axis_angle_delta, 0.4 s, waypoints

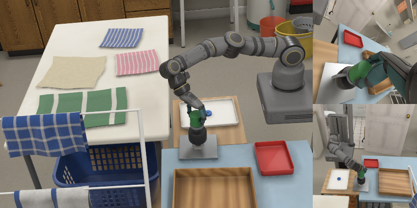R 462 312 157, 0 1 -100, -74 67 0, 45, tips 14 8 105, 18 67 106, 3 65 106. Base. Camera 467 1647 1221, 8 -80 -59, -99 -3 -10

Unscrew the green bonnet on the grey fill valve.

position: 0.0 -0.3 0.0; rotation: -0.01 -0.02 1.00 4.1; gripper: 5.0; thumb: -0.1 -0.3 0.0; index: 0.0 0.4 0.0; middle: 0.0 0.4 0.0
base: 0.0 0.0 0.0
